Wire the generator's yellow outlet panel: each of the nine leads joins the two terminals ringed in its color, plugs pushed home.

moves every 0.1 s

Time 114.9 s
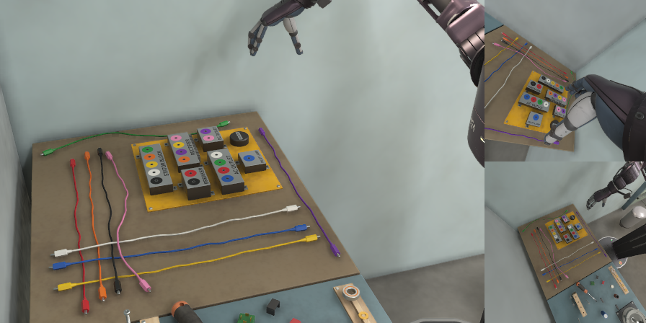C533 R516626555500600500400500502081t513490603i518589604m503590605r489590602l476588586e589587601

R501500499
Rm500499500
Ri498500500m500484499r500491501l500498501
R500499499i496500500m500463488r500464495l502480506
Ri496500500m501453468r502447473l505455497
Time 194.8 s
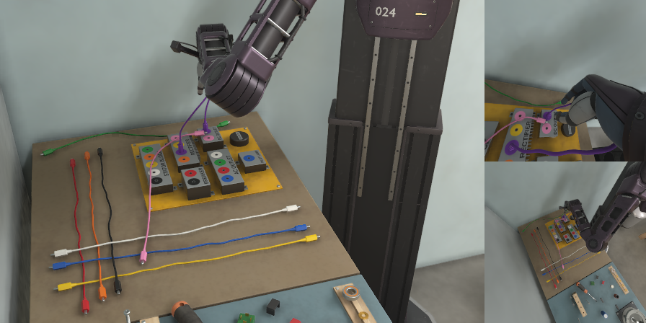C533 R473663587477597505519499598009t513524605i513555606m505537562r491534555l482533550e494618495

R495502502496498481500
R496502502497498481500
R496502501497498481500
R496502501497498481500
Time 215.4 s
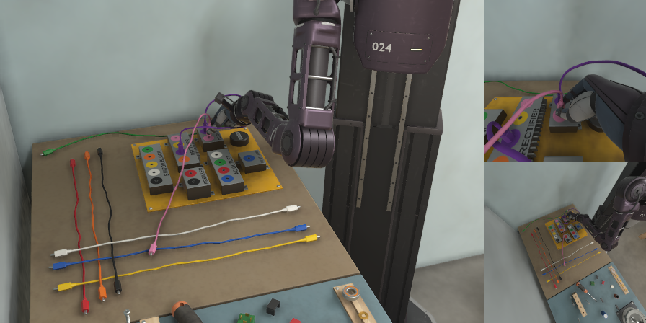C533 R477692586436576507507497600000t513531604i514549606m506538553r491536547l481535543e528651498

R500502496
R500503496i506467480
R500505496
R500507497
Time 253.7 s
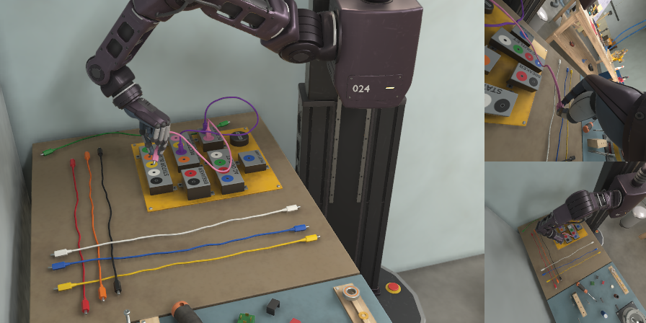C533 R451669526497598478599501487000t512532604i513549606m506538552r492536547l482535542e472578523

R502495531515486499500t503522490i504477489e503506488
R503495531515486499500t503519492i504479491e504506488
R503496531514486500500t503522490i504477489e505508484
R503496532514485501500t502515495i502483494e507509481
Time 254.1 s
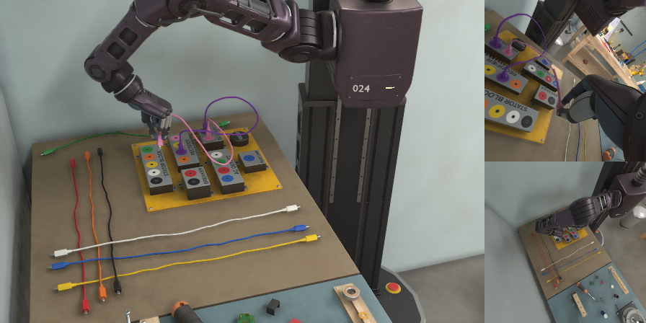C533 R451668539500600497600500506000t512531604i513549606m506538552r492536547l482535542e474580518

R503496531515485502500t502512496i502486495e508509482
R503495531515486502500e509508482
R504495532515486503500t502515495i503485494e511513477
R504495532514486504500t501514495i502486495e513521471
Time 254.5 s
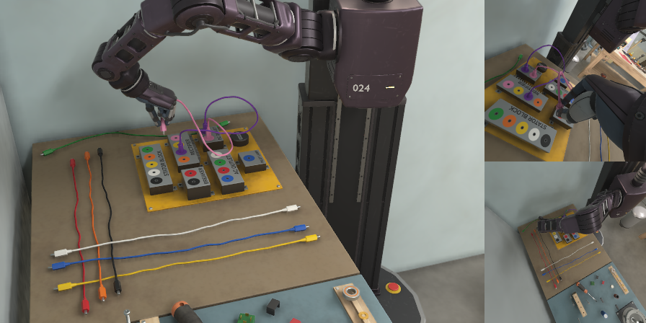C533 R452666552495599516597500525001t512530605i514549606m506538552r492536547l482535542e478583511

R504496531514486504500t502515495i503485495e514527469
R504496531514485505500e515531470
R504496532513485506500t502514495i502486495e514533473
R505496533513486506500t502514495i501485494e513535476
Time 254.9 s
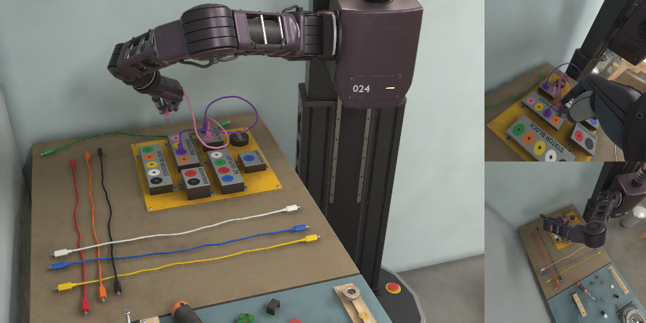C533 R453664564484594531590501544000t512531605i514549606m506538552r492536547l482535542e484594499

R505499532513486507500t502513495i501486494e510532482
R504503531512487507500t502515495i502485494e507527487
R504512529511488507500t503517493i503483493e501522494
R504521527510489506500t503520492i504480492
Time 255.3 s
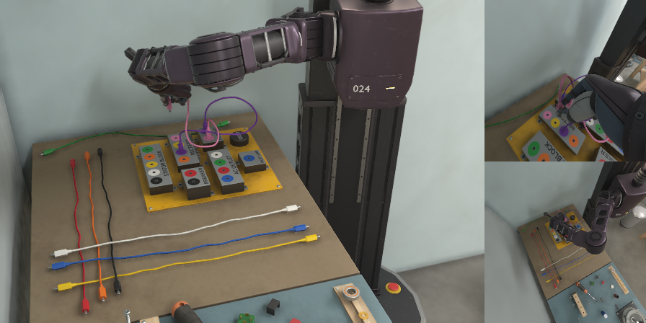C533 R454667576470586541581500559000t512531604i513549606m506538552r492536547l482535542e487604494

R504531525509489506500t503522491i504478491
R504535523508490506500t504524489i505476489
R504534521506492506500t504526488i505474487
R503530518505493506500
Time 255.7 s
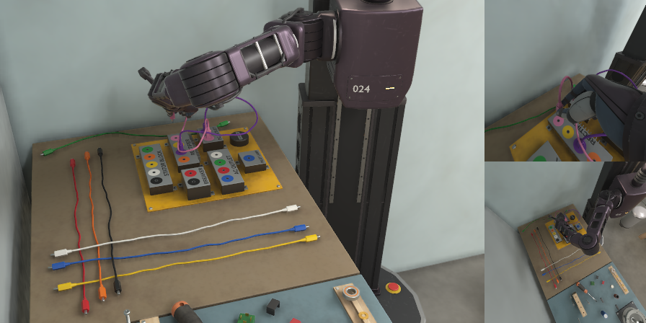C533 R454680585458579545573500568000t511531604i513548606m506538552r492536547l482535542e483614495

R503522513504495504500e488513509
R502514508502496503500e492508506
Rt503522490i504477489e496502503
Rt502515494i502485494
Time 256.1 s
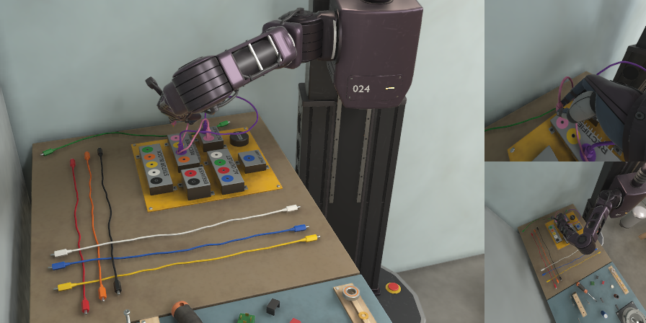C533 R454685588454576545570500572000t511531604i514549606m506538552r492536547l482535542e480618497

R501500500500500500500t502513495i502487495
hold
hold
R501496498499500499500t502513496
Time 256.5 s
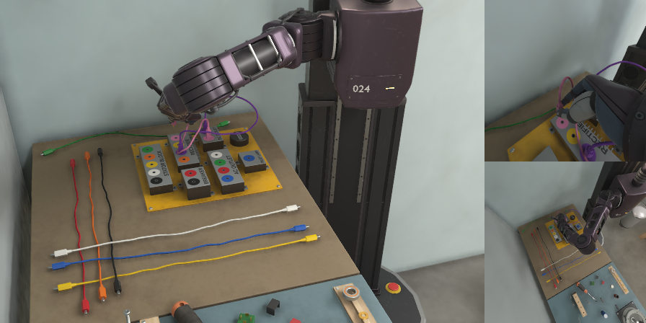C533 R454685588454576545570500572000t511531604i514549606m506538552r492536547l482535542e480618497

R502492497498499498500t502512496i502487496
R504485493495498495500
R507478490493496492500i501488496e502462503
R509471487491495490500e506454504
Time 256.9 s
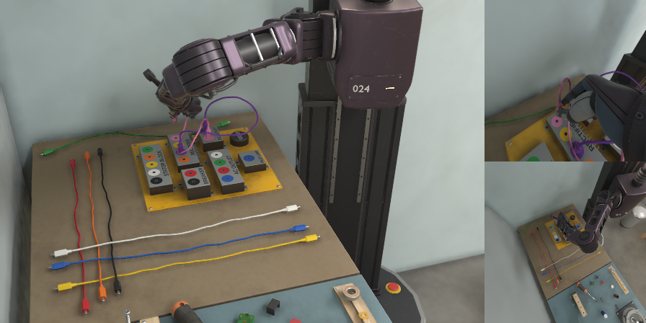C533 R456679585458583538567500574000t511531604i513549606m506538552r492536547l482535542e480609498

R510468486490495489500e510454504
R509468485490495488500e514459503
R509469484490494487500t503515495i503485495
R510476481490494487500t503517493i503483493
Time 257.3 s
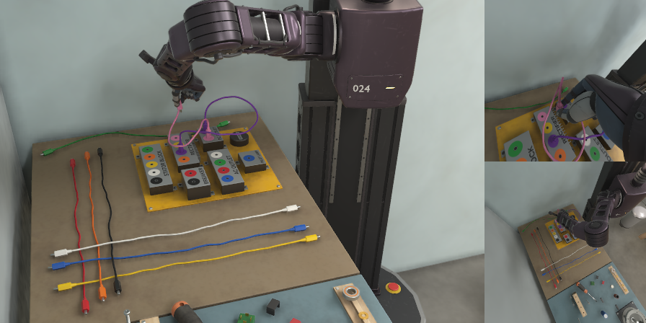C533 R460667578471593522562500579000t512531604i514549606m506538552r492536547l482535542e485592499

R512484479490494486500t503519492i503481492e517485495
R513493475490494485500t503520492i503479491e516495491
R515500472490493484500t503518493i501482492e514501490
R515505471490493484500t505513495i497484493
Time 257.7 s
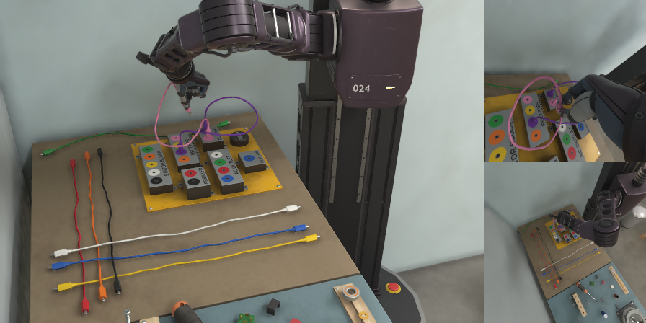C533 R465665569486599510556500583000t508534603i518548606m506538552r492536547l482535542e492588497

R516506470490493483500
R516506470491494483500t507515495i500481492
R516506470491494483500t507517494e508504494
R516507470491494483500t506520492i504480490
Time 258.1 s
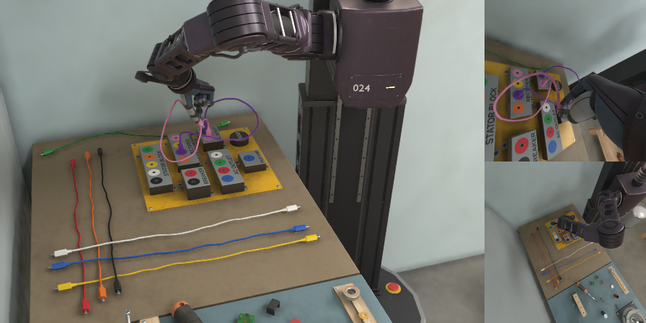C533 R472667556511599496547498588000t508531604i513547606m506538552r492536547l482535542e496588494

R516507469491493482500t506522491i504479490
R516507470492493482500
R516507470492493482500
R515508470493494482500t506518493i503483492e498500501
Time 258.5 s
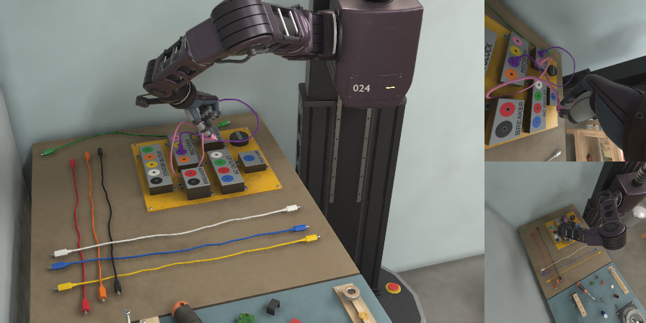C533 R479670543535593488538498592000t507532604i514547605m506538552r492536547l482535542e498589493

R515509470493494482500t507520492i503481491e495501502
R515514472494494483500t507521491i504480490e493506501
R514519474494495484500t507519493i504482492
R513527476495496486500t506517493i503484493
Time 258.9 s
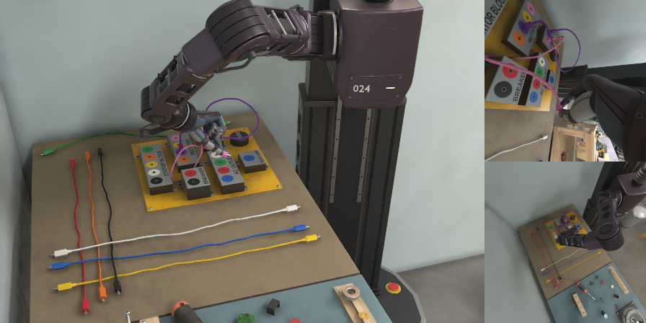C533 R484676532556581485530497595000t507532604i513547605m506538552r492536547l482535542e496591493

R512533478496496487500t507519492i504482492
R511538479497496488500t507522491i504480491e486530497
R510538481497497489500
R509536483497497491500t507521491
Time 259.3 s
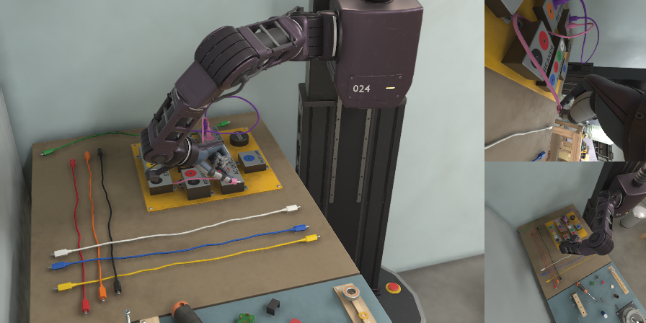C533 R488688525568572485525496597000t507532604i513547606m506538552r492536547l482535542e491602492

R508533486497498492500
R506528490498498495500e492526501
R504523495499499497500
R502518499
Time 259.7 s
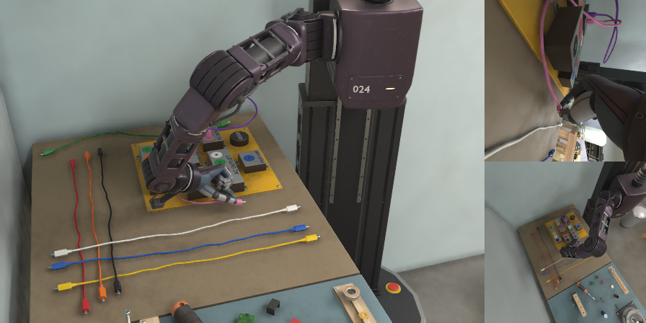C533 R491700521575565486522496598000t507532603i513547606m506538552r492536547l482535542e488613491

R501514501
R501510501
R501506500
hold
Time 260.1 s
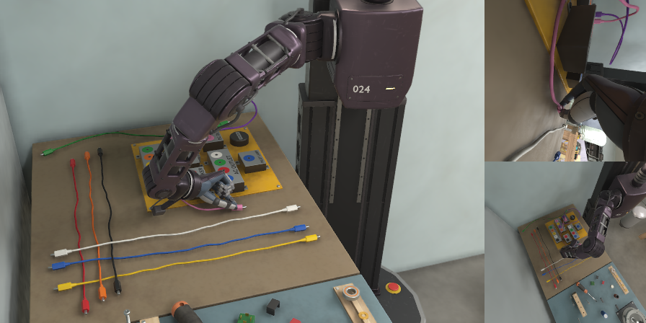C533 R491704521575565486522496598000t506533603i513547606m506538552r492536547l482535542e488618491

hold
hold
hold
R501500500
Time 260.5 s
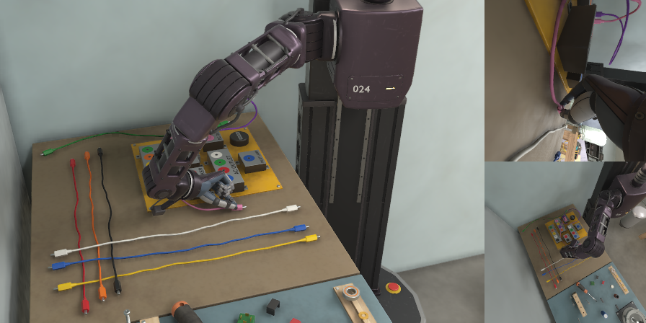C533 R491704521574565486522496598000t505533603i513547606m506538552r492536547l482535542e488618492

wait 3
Rt509519493i504479490
Rt509512496i503485494m500500502r500499501l500500501
Rt508501500i501497498m500499506r500499503l501498505
Rt507492501i498506499m500500507r500497506
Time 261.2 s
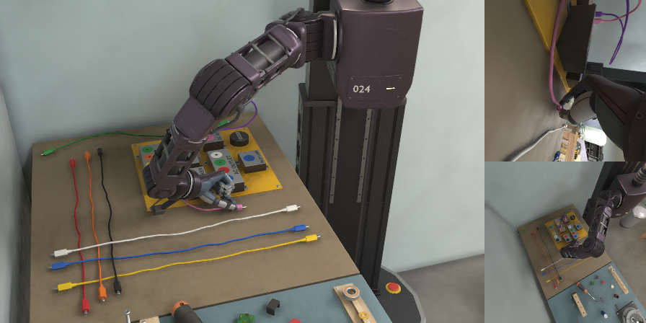C533 R491704521575565486522497597000t507531604i514548606m506537556r492535549l482534545e488618492

Rt507492501i498507499m500499507r500499507l501498505
Rt506494501i498507500l500499503
Rt504496500i499504500
Ri500501500l500500501
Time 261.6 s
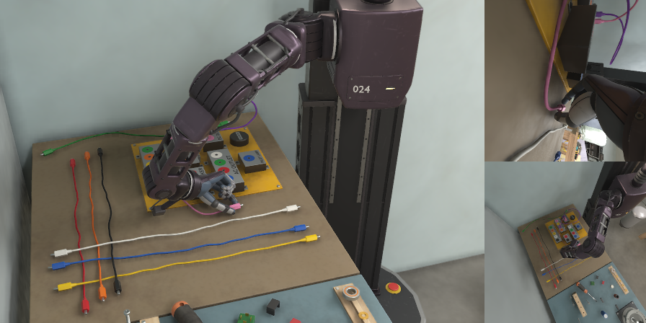C533 R491704521574565486522497598010t512524604i513555605m506537562r492534555l482533549e488618491

Rl500500501
Rt501500500
Rt501506499i501495499r500500499
Rt501509498i501493498m500500497r500500497l500500498
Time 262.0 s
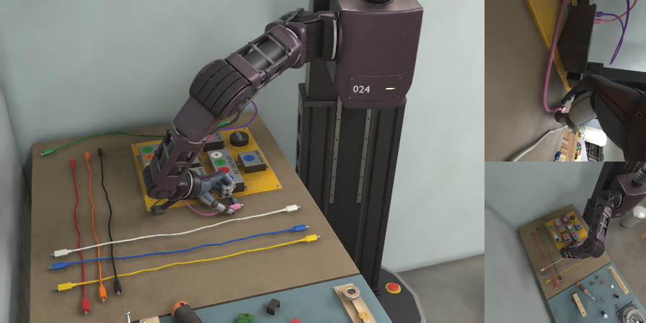C533 R491704521574565486522497598007t513525604i513553605m506536562r492534555l482533550e488618491

Rl501500498
hold
R501499501t500504499m500500497r500500498l501500498
Ri500497500r500500498
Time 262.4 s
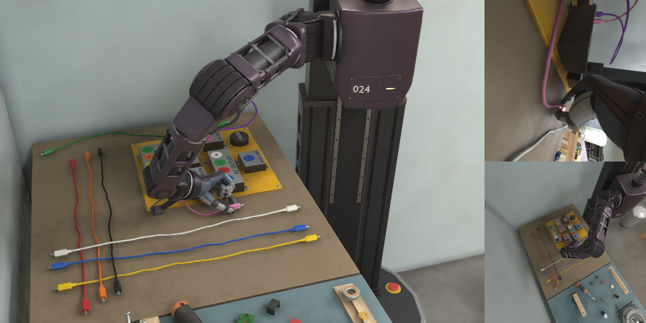C533 R491704521574565486522497598005t513527603i513552604m506537558r492534552l483533547e488618491

Rt500503500m500500497r500500498l500500498
R501496501r500500498l500500498
R501491500r500501498l500501499
R501482500499499499500r499501499
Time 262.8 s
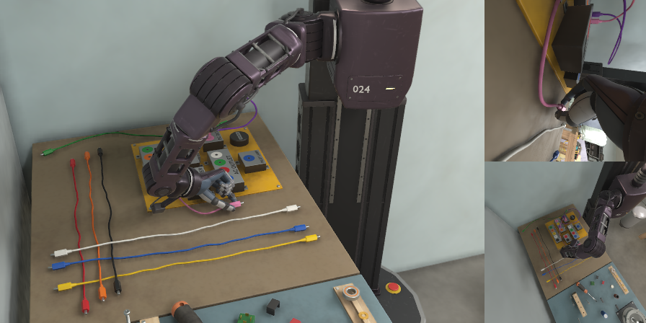C533 R491702521574565486522497598005t513527604i513552605m506537556r492534549l482533545e488616491

R501475500499498498500m500500501r499501500l500501500
R502476500499497497500r500500501e503482500
R502481499499496496500t499502500i500498500l500500501e501487501
R501490500t499501500i500499500m499500502r500500501
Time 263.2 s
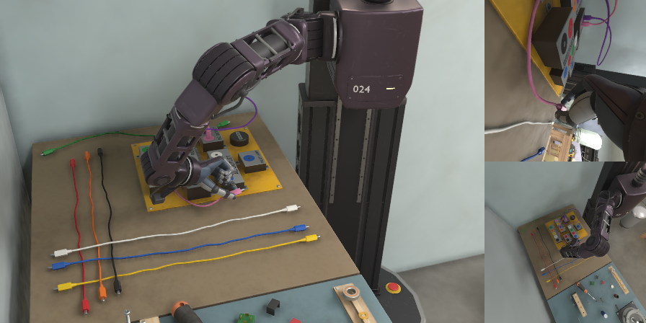C533 R491694520578562488518497598005t513527604i513553605m506537556r492535550l482534546e490610491

Rr500500502l500500501
R501499501m500500502l500500502
Rt500501500m500500502r500499502
Rm500500502
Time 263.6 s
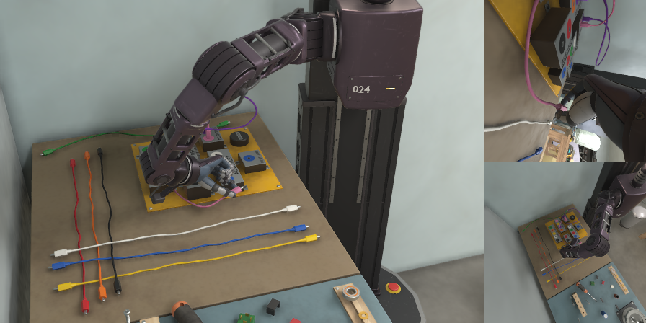C533 R491693521578562488517497598005t512527604i513553605m505536559r492534552l482534548e490609491

R500502500i500499500m500500502r500500502l501499501
R499506500
R498512501r500500501
R497518502m500500501
